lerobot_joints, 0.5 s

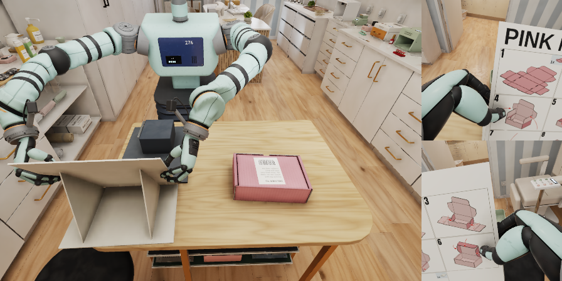R joints 83 58 -68 54 124 -51 60, 729 -268 161, 10 75 -66, 91 -33 -25, 0, tips 13 29 103, 18 41 104, 4 41 104. L joints 104 33 -96 56 105 -35 101, 728 -7 159, 9 -75 -66, -91 -33 25, 5, tips 13 -24 104, 17 -40 105, 4 -43 105. Torso joints 206. Base. Camera 1090 93 565, -77 2 -64, 3 100 0
{"right_j1.pos": 83.4, "right_j2.pos": 58.5, "right_j3.pos": -68.0, "right_j4.pos": 54.3, "right_j5.pos": 124.1, "right_j6.pos": -51.0, "right_j7.pos": 59.6, "right_grip.pos": 0, "right_thumb_x.pos": 13.1, "right_thumb_y.pos": 29.3, "right_thumb_z.pos": 103.3, "right_index_x.pos": 18.4, "right_index_y.pos": 40.6, "right_index_z.pos": 103.8, "right_middle_x.pos": 3.8, "right_middle_y.pos": 41.1, "right_middle_z.pos": 104.3, "left_j1.pos": 103.9, "left_j2.pos": 32.8, "left_j3.pos": -96.1, "left_j4.pos": 55.8, "left_j5.pos": 105.2, "left_j6.pos": -35.1, "left_j7.pos": 100.5, "left_grip.pos": 6, "left_thumb_x.pos": 12.7, "left_thumb_y.pos": -24.2, "left_thumb_z.pos": 104.2, "left_index_x.pos": 17.1, "left_index_y.pos": -40.0, "left_index_z.pos": 104.7, "left_middle_x.pos": 3.8, "left_middle_y.pos": -42.6, "left_middle_z.pos": 104.6, "t1.pos": 206.4, "forward.pos": 0.0, "left.pos": 0.0, "turn_left.pos": 0.0}

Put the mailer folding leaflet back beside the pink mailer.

{"right_j1.pos": 84.0, "right_j2.pos": 63.6, "right_j3.pos": -70.2, "right_j4.pos": 62.8, "right_j5.pos": 122.5, "right_j6.pos": -49.0, "right_j7.pos": 64.2, "right_grip.pos": 0, "right_thumb_x.pos": 16.7, "right_thumb_y.pos": 59.6, "right_thumb_z.pos": 87.4, "right_index_x.pos": 15.7, "right_index_y.pos": 22.2, "right_index_z.pos": 92.6, "right_middle_x.pos": 4.3, "right_middle_y.pos": 30.1, "right_middle_z.pos": 97.3, "left_j1.pos": 106.9, "left_j2.pos": 36.5, "left_j3.pos": -99.0, "left_j4.pos": 64.0, "left_j5.pos": 100.8, "left_j6.pos": -34.1, "left_j7.pos": 108.5, "left_grip.pos": 0, "left_thumb_x.pos": 16.6, "left_thumb_y.pos": -59.4, "left_thumb_z.pos": 87.2, "left_index_x.pos": 15.3, "left_index_y.pos": -19.3, "left_index_z.pos": 92.2, "left_middle_x.pos": 3.7, "left_middle_y.pos": -32.8, "left_middle_z.pos": 99.0, "t1.pos": 206.2, "forward.pos": 0.1, "left.pos": -0.2, "turn_left.pos": 0.0}
